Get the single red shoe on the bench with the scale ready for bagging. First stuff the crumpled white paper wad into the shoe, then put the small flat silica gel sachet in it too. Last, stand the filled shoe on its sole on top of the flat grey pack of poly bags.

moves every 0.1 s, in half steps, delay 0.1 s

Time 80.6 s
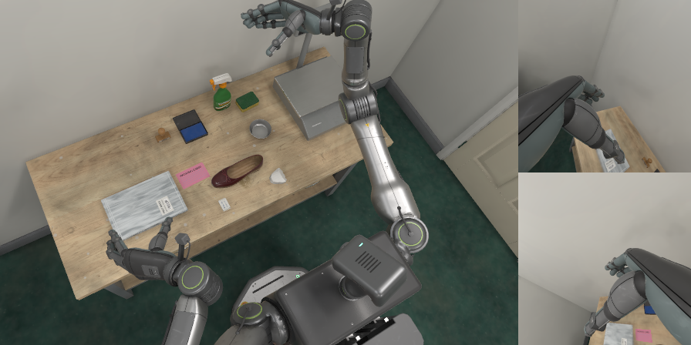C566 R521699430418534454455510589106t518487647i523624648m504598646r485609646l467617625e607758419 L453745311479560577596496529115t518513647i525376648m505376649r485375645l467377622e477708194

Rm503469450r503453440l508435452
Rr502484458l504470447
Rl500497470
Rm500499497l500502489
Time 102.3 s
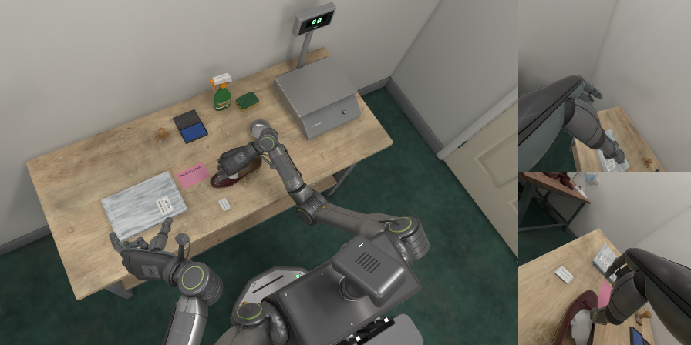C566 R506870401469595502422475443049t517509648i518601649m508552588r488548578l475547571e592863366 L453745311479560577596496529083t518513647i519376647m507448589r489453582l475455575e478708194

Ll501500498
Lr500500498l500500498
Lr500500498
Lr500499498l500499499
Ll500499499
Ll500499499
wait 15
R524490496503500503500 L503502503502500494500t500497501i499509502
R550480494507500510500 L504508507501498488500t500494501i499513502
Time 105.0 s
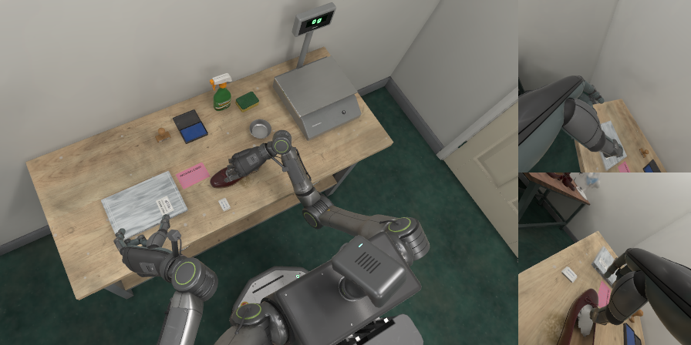C566 R518865400461592508424472442049t517510648i518601649m508552588r488548578l475547571e602869364 L453748314487561578594482530065t518503648i518393649m507448589r488452578l474454571e477707197

R622456489514500525500 L502550557511490434500t500490500i500510489
R622456489514498523500 L503554561511490434500t500491497i501509484
R618458486514498523500 L505558562511488434500t500490490i501505490
R612460487512498522500 L506564560513488435500t500489483i501503492
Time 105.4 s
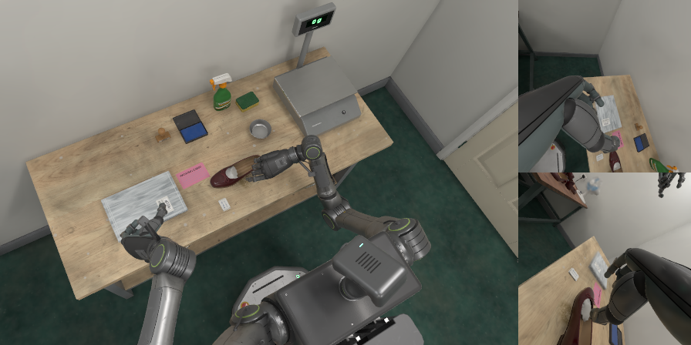C566 R539856399447583517428467439049t517510648i518601649m508552588r488548578l475547571e624876366 L454757325506558581577445533044t518490647i518408637m507448589r488452578l474454571e474703206

R593468489510498517500 L509568557513486435500t501491484i501503496
R567476492507498512500 L510572553514486435500t500496491
R537484496504500507500 L511574547514484437500t499499500
R517492499501500504500 L512576539516484438500t500494500i501506498m500500497r500500498l501500498
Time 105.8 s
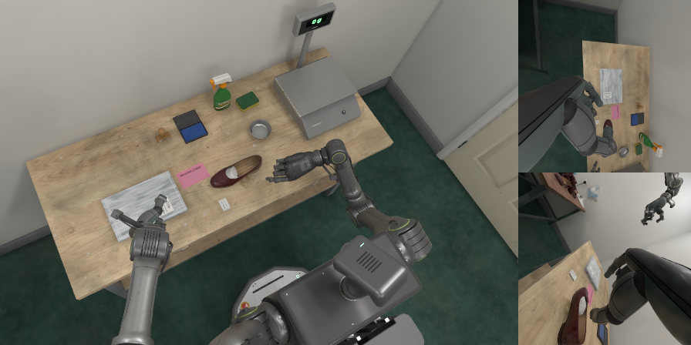C566 R556850397438575522432463436049t517509648i518601649m508552588r488548578l475547571e649876368 L456769336520545587546417533030t519477629i520412630m507448589r488452578l474454571e468701217

L512574531516482438500t501499498i499500500m501500500r500500501l501500500
L512570522518480439500m500500501r500500501
L510562515519476441500i499497501l500500501
R502500499 L510556509518476445500
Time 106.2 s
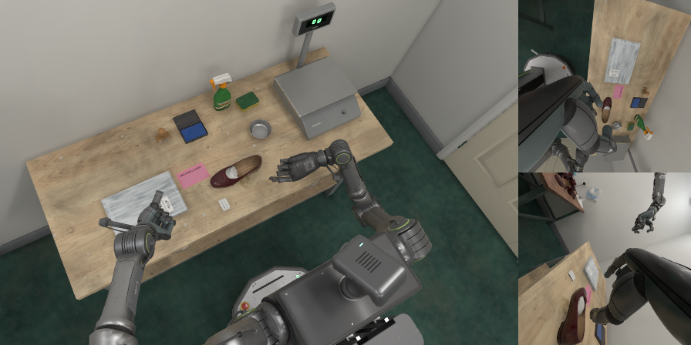C566 R558849397437574522433462436049t517509648i518601649m508552588r488548578l475547571e652876369 L458782343524527593507404526027t520476628i519413629m508448588r488452579l475454571e458707223

L508548502516476451500
L505542497515476456500
L504536493514476458500
L501534490515474461500
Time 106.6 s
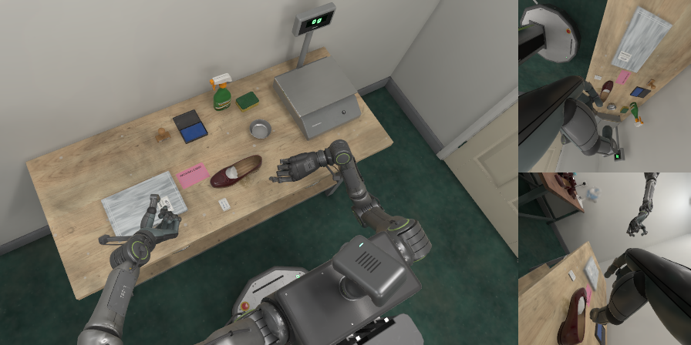C566 R558849397437574522433462436049t517509648i518601649m508552588r488548578l475547571e652876369 L458792346513509599469406512029t520476628i519413630m507448589r488452579l475454571e446721222

L498532487515474463500
L496532484513472462500e462584464
L495534482512470460500e464592460
L493536479512466460500
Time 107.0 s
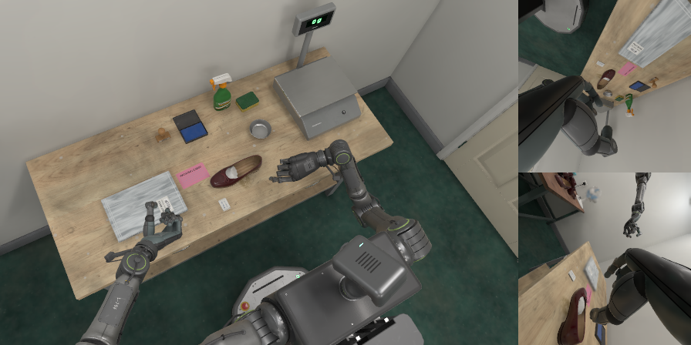C566 R557849397437574522433462436049t517509648i518601649m508552588r488548578l475547571e652876369 L456797344499499600448414499029t520476628i519413630m507448589r488452579l475454571e440732217

L494538477510466459500
L495538476509468461500e475636451
L496542478507468460500e481650451
L502548480503470459500e487668457
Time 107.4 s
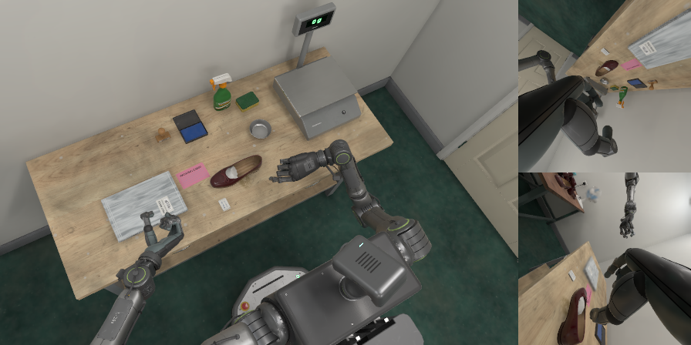C566 R557849397437574522433462436049t517509648i518601649m508552588r488548578l475547571e652876369 L454804341477495597430431480029t520476628i519413630m507448589r488452579l475454571e434754208

L507554483500472458500e497672466
L512556487497474460500
L518556495496478463500
L523554500493482465500
